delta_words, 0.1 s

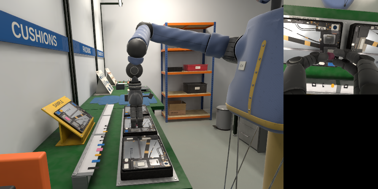R -35 302 818, 0 100 0, 9 0 -100, 11, tips 0 -18 158, 15 16 160, -15 16 159. Base. Camera 1163, -1 18 98, 100 3 0

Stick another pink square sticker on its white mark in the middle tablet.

R right 1 down 12 away 1 tipaway 0 close 1t500500500i500500500m500500500 B500500500
